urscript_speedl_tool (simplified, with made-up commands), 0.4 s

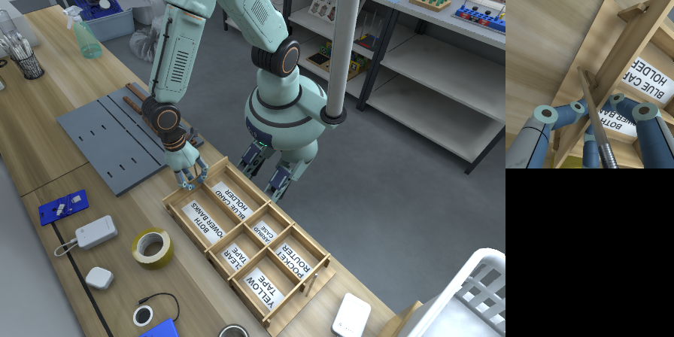R -182 726 542, 16 98 -7, 66 -16 -74, 12, tips 0 -6 146, 15 11 146, -14 10 148. Base. Camera 810, 0 78 63, 100 0 0

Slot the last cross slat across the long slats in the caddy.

speedl(in_tool([-0.001, 0.003, 0.001, 0.00, 0.00, 0.00]), a=5)
rq_move(221)
set_thumb([0.000, -0.030, 0.009])
set_index([0.007, 0.014, 0.006])
set_middle([-0.013, 0.017, 0.002])
set_base([0.000, 0.000, 0.000])
